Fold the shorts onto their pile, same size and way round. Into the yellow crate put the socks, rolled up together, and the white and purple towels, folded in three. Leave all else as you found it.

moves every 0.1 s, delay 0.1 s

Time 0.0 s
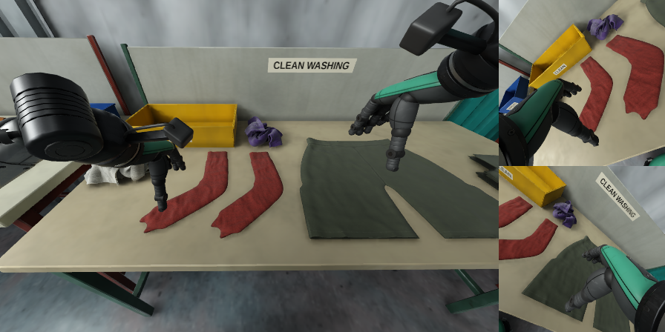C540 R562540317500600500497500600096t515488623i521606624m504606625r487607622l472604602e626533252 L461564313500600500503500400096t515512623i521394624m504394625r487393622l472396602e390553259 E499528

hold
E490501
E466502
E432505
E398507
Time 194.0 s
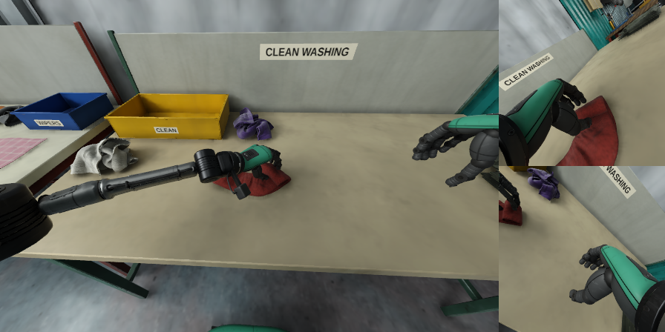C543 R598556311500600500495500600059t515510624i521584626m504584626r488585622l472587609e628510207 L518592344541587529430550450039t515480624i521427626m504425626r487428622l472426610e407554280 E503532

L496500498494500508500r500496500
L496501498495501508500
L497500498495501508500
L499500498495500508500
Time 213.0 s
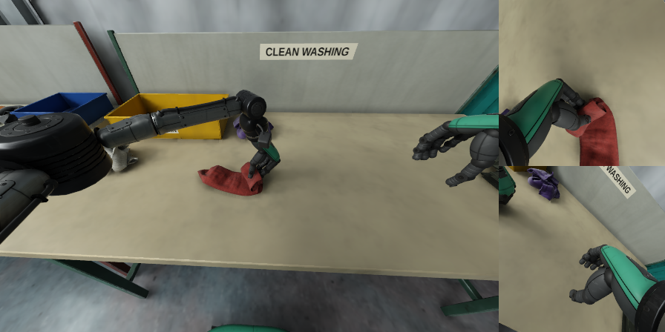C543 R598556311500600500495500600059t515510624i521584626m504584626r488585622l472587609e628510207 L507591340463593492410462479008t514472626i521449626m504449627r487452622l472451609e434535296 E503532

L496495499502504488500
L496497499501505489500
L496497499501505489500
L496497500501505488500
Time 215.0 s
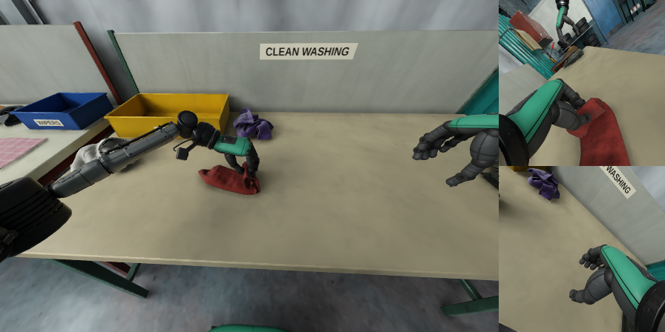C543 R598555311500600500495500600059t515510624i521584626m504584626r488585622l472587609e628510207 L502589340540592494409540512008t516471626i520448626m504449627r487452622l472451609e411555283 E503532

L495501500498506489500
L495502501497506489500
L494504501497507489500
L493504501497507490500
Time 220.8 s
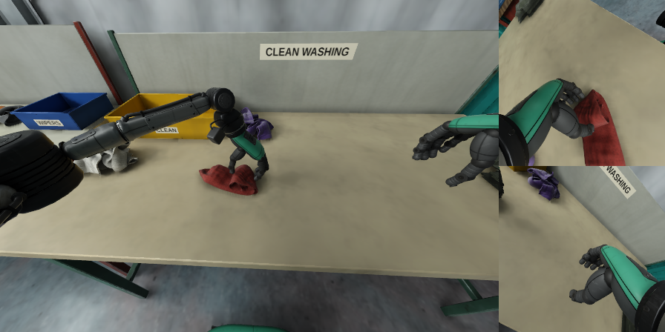C543 R598556311500600500495500600059t515510624i521584626m504584626r488585622l472587609e628510207 L498588339474596502404474507060t515491624i521416626m504416625r487416621l472413609e421540292 E503532

L503510499501500509500
L501510500501500506500
L500509500501500504500
L500508500
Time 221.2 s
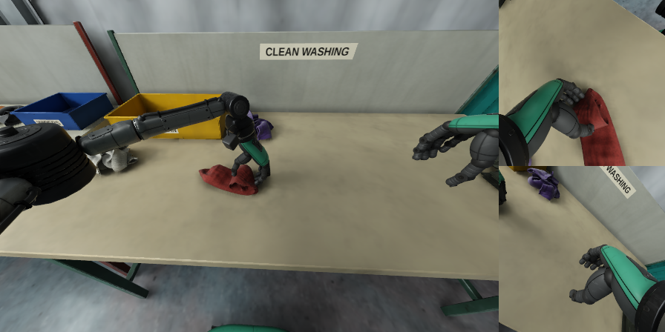C543 R598556311500600500495500600059t515510624i521584626m504584626r488585622l472587609e628510207 L499592339463593503407463506060t515491624i521416626m504416625r487415621l472413609e427538294 E503532

L499506500500500501500
L499503500
hold
hold
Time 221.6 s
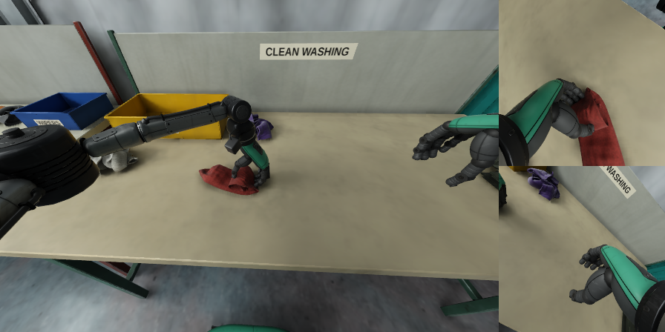C543 R598556311500600500495500600059t515510624i521584626m504584626r488585622l472587609e628510207 L499594338462592503408461506060t515491624i521416626m504416625r487415621l472413609e428539294 E503532

hold
L499499500500500502500t500494500i500505500m500505500r500505500l500505500
L498499500500500503500
L498499500501500503500i500505500m500505500r500505500l500504500
L498499500501500503500t500496500i500505500m500505500r500505500l500504500
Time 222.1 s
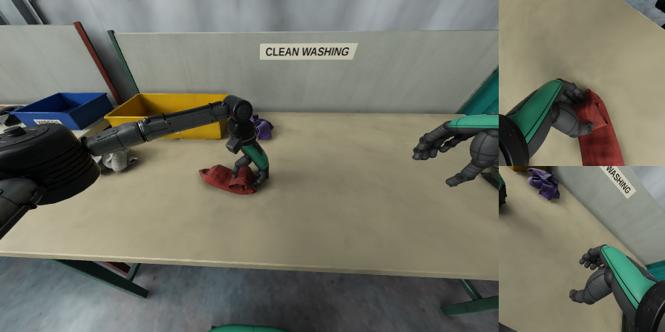C543 R598556311500600500495500600059t515510624i521584626m504584626r488585622l472587609e628510207 L498594338459591503409459506051t515486624i521420626m504420625r487420621l472418609e428538294 E503532

L498499500500500503500t500496500i500505500m500505500r500505500l500504500
L497499500500500503500t500496500i500505500m500505500r500505500l500504500
L497499500500500503500t500496500i500506500m500505500r500505500l500504500
L498499499501500503500t500496500i500506500m500505500r500505500l500504500
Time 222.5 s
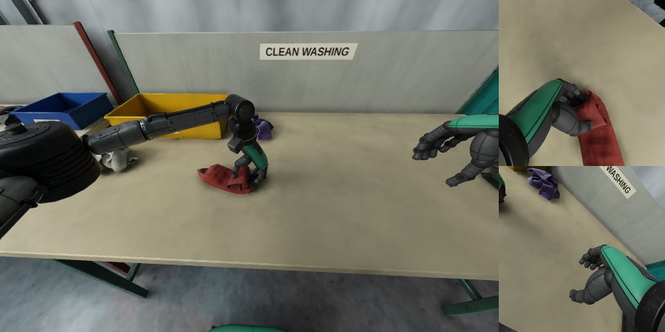C543 R598556311500600500495500600059t515510624i521584626m504584626r488585622l472587609e628510207 L497594339455589503411455506042t515482624i521426626m504426625r487425621l472422609e429537295 E503532

L498500499500500503500t500496500i500506500m500505500r500505500l500504500
L498500500500500504500t500496500i500506500m500505500r500505500l500505500
L497499500500500504500t500495500i500506500m500505500r500505500l500505500
L498499500501500503500t500495500i500506500m500505500r500505500l500505500
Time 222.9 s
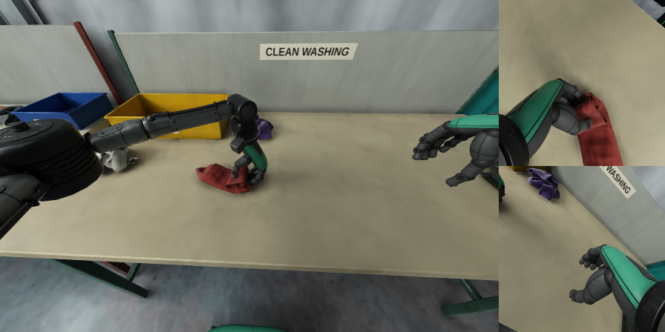C543 R598556311500600500495500600059t515510624i521584626m504584626r488585622l472587609e628510207 L496594338451587503413451506031t515478625i521433626m504432625r487432621l472428609e430537295 E503532

L498499500501500503500t500495500i500506500m500505500r500505500l500505500
L498499500500500503500t500495500i500506500m500505500r500505500l500505500
L497499500500500503500t500494500i500507500m500505500r500505500l500506500
L497499500500500503500t500494500i500507500m500505500r500505500l500506500
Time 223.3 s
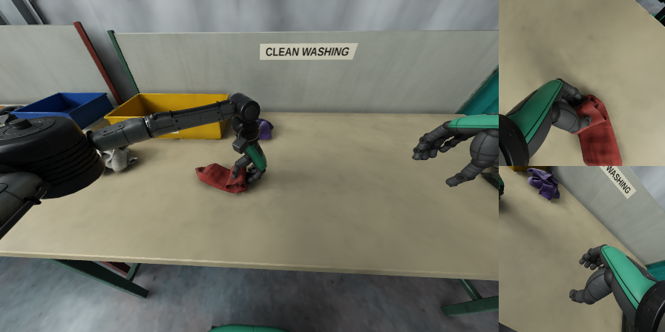C543 R598556311500600500495500600059t515510624i521584626m504584626r488585622l472587609e628510207 L495593339447585504415447506019t515473625i521440626m504438625r487438622l472434609e431536295 E503532

L498499500500500503500t500494500i500507500m500505500r500505500l500506500
L498500500500500503500t500493500i500508499m500506500r500505500l501506500
L497500500501500504500t500492499i500509498m500506500r500505500l501506500
L497499500501500504500t500494499i500509498m500506500r500506500l500506500
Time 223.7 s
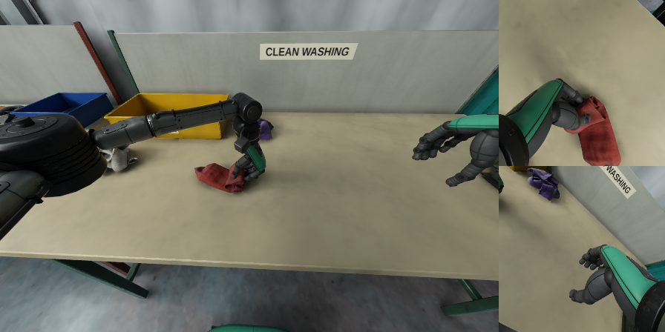C543 R598556311500600500495500600059t515510624i521584626m504584626r488585622l472587609e628510207 L494593339444583504418444506011t515470626i522445627m504443626r487444622l472442609e432535296 E503532

L498499500500500503500t500495498i499505498m500507499r500506500l500506500
L498500500500500503500i499504499m500508499r500506500l500506500
Lt501489498i499504499m501503499r500506499l500505500
Lt501483497i499506498m501502498
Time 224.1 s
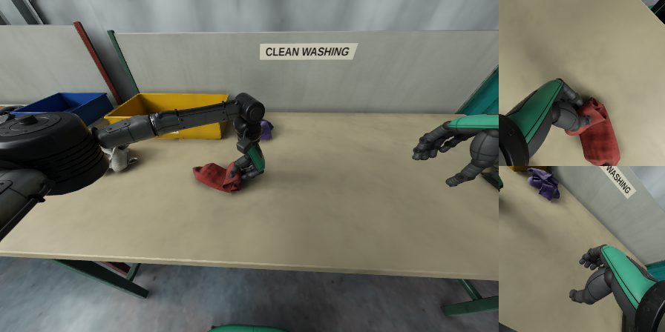C543 R598556311500600500495500600059t515510624i521584626m504584626r488585622l472587609e628510207 L493593339440580504420440505009t515473626i521449626m503449627r487450622l472449610e434535296 E503532

Lt501479495i499509497m501503497
Lt501479494i499510496
hold
Lm500505498
hold
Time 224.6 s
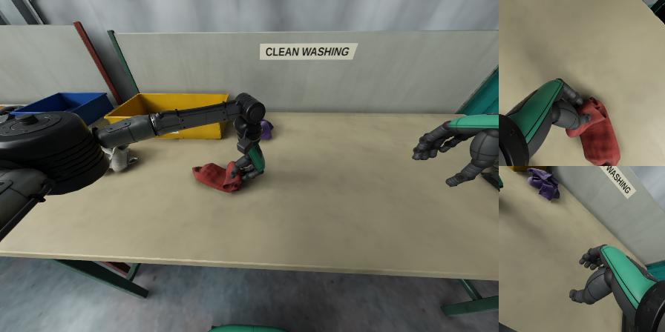C543 R598556311500600500495500600059t515510624i521584626m504584626r488585622l472587609e628510207 L493593339440580504421439505007t515470626i522448626m504448626r487452622l472451610e434534296 E503532

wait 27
L499498500500501498500
L499497500500501496500
L498496500499501493500
L497495500499501491500
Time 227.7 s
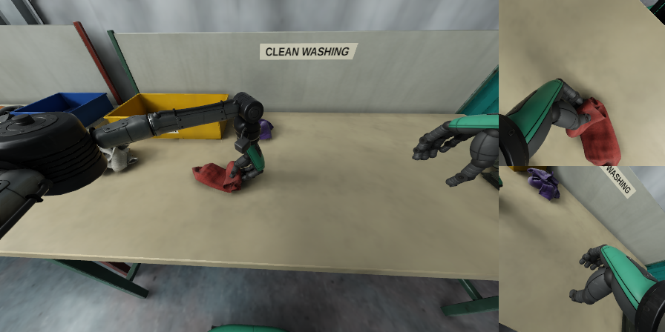C543 R598556311500600500495500600059t515510624i521584626m504584626r488585622l472587609e628510207 L493592339442581505419442506007t515470626i522447626m504448626r487452622l472451610e432535296 E503532

L497494500499502489500
L497494500498502488500e481502494
L497494500498502487500e482502494
L497494500498502487500
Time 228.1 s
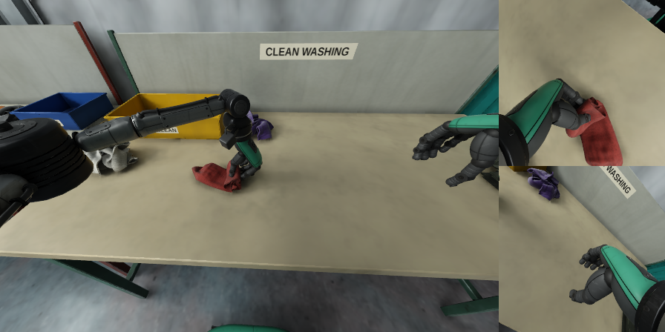C543 R598556311500600500495500600059t515510624i521584626m504584626r488585622l472587609e628510207 L492591339454589505412454509007t515470626i522447626m504448626r487452622l472451610e426536294 E503532

L497495500498502487500
L496496500498502487500
L496496501498502487500
L496496501498503488500
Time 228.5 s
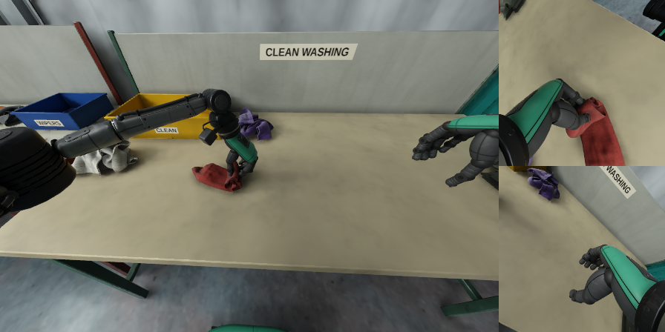C543 R598556311500600500495500600059t515510624i521584626m504584626r488585622l472587609e628510207 L492589339471596504405471513007t515469626i522447626m504448626r487452622l472451610e419538291 E503532

L496496501498503488500
L496497501497503488500
L495497501497503488500
L496498501497504488500
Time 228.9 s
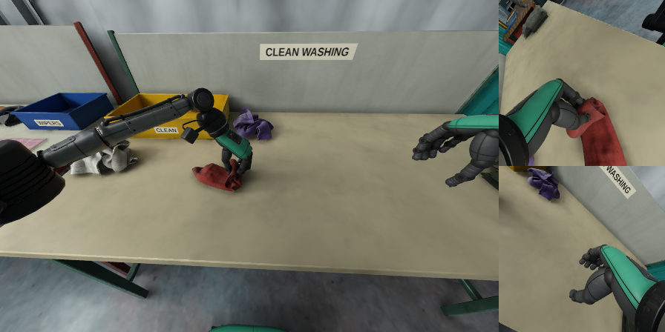C543 R598556311500600500495500600059t515510624i521584626m504584626r488585622l472587609e628510207 L491588339488599502402488517007t515469626i522447626m504447627r487452622l472451610e414542288 E503532

L496498500498504488500
L496498501498503487500
L495499501497503487500
L495500501496504488500
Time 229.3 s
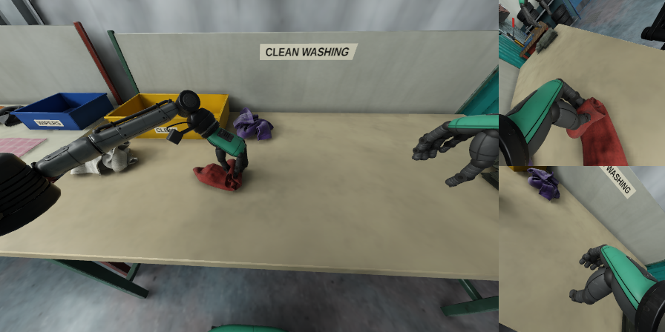C543 R598556311500600500495500600059t515510624i521584626m504584626r488585622l472587609e628510207 L490587340506600499403506522007t515469626i522447626m504447627r487452622l472451610e411546286 E503532

L496500501496504489500e499507497
L497500501496504488500e500506498
L496501501496504488500
L495501501496504488500
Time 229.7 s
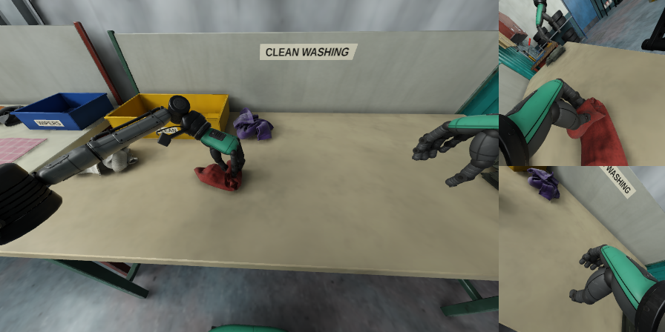C543 R598556311500600500495500600059t515510624i521584626m504584626r488585622l472587609e628510207 L489587340522597493406523526007t515469626i522447626m504447627r487452622l472451610e410550284 E503532

L495501502496504489500
L495501502496504489500
L496501501496504488500
L496501501496504488500
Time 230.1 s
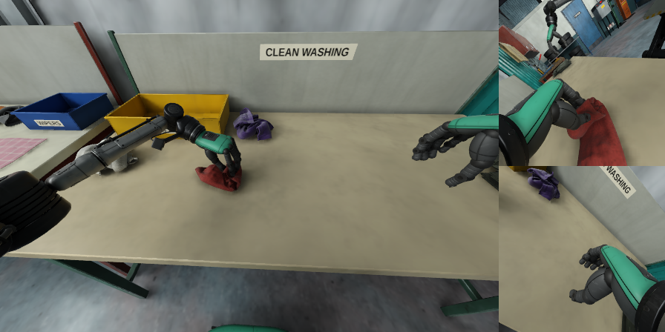C543 R598556311500600500495500600059t515510624i521584626m504584626r488585622l472587609e628510207 L487587340537592487413540530006t515469625i522447626m504447627r487452622l472451610e412554284 E503532

L495502502496504489500
L494503502496504489500
L493504502495504489500
L493505503495504490500
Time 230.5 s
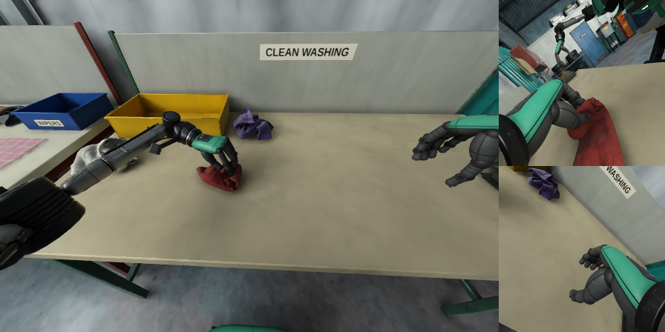C543 R598556311500600500495500600059t515510624i521584626m504584626r488585622l472587609e628510207 L486588341551583479423555532006t515469625i522447626m504447627r487452622l472451610e416558285 E503532

L493504503497503493500
L494504502
L495503501499501499500
L495503501
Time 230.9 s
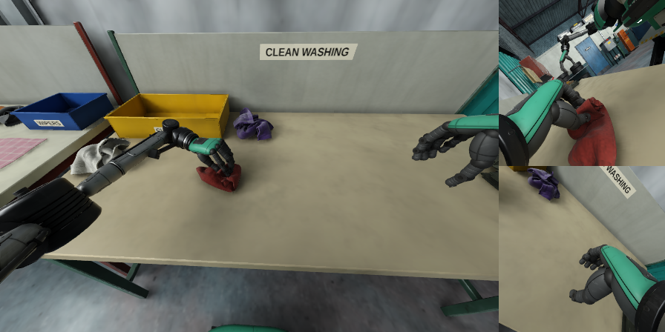C543 R598556311500600500495500600059t515510624i521584626m504584626r488585622l472587609e628510207 L483590341559577474430564532006t515469625i522447626m504447627r487452622l472451610e420559286 E503532

L497502501500500500500
hold
hold
hold
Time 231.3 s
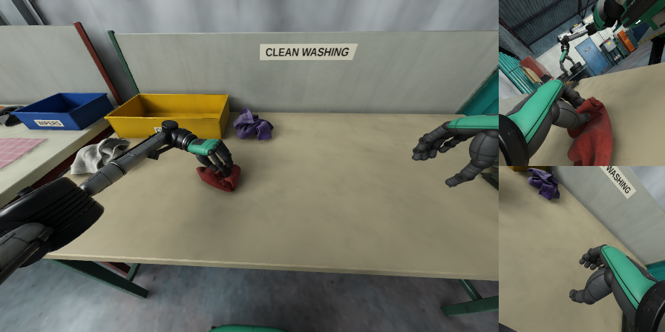C543 R598556311500600500495500600059t515510624i521584626m504584626r488585622l472587609e628510207 L482591342559576473431565532006t515469625i522447626m504447627r487452622l472451610e421559286 E503532

L495497502502500503500t501484496i499509497m500503498r501499500l500498500
L491494504503500507500t500495498i500497500m500493499r500488501l498490501
L490493504504500509500t499509499i500483500m500485499r499478501l498478501
L491495504504500509500t499516499i499479500m501482499r500477500l501472500
